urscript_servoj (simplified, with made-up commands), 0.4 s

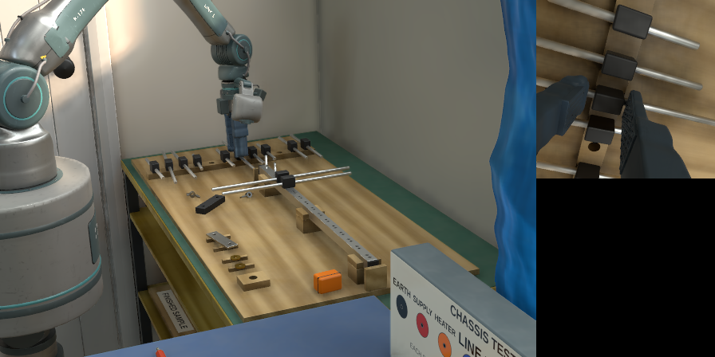R joints -33 47 93 -7 42 -149, 536 304 49, 1 -9 -100, 12 -99 9, 37. Torso joints 147. Base. Camera 177 -1748 707, 19 92 -33, 97 -22 -5
servoj([-0.5764, 0.8250, 1.6192, -0.1242, 0.7365, -2.5965])
rq_move(151)
set_torso([0.147])
set_base([0.000, 0.000, 0.0000])

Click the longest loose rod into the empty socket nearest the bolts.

servoj([-0.5758, 0.8301, 1.6206, -0.1235, 0.7300, -2.5971])
rq_move(182)
set_base([0.000, 0.000, 0.0001])
